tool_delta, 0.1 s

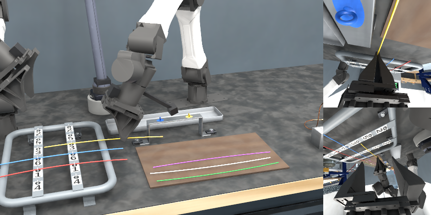R -342 384 958, 63 78 8, -4 -7 100, 75. L -103 487 954, -50 86 -12, 25 1 -97, 2. Camera 1377, -1 39 92, 100 2 0

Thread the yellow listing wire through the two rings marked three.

R500500500 L493501503500500500499
